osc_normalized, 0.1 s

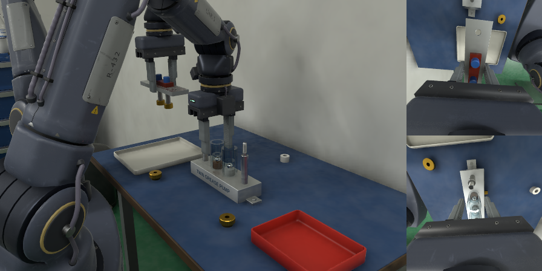R 409 30 82, 0 0 -100, 98 22 0, 48. L 345 223 182, 0 0 -100, -98 -22 0, 43. Base. Camera 130 -674 367, 31 89 -33, 94 -34 -3

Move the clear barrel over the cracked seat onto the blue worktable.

[-0.001, -0.008, 0.001, 0.000, 0.000, 0.000, 0.13, 0.000, -0.007, 0.001, 0.000, 0.000, 0.000, 0.54, 0.000, 0.000, 0.000]
